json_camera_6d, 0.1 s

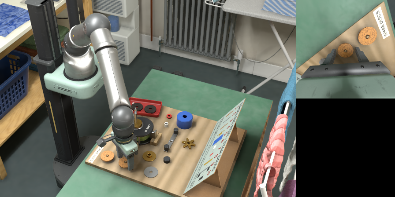R -84 233 1495, 0 76 65, -56 -54 63, 63. Camera 1190, -1 -76 -65
{"arm": {"position": [-0.084, 0.233, 1.495], "rotation": [-0.827, 0.369, -0.425, -0.563, -0.538, 0.628], "gripper": 0.063}}

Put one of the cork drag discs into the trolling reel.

{"arm": {"position": [-0.084, 0.233, 1.495], "rotation": [-0.827, 0.375, -0.420, -0.563, -0.535, 0.630], "gripper": 0.047}}
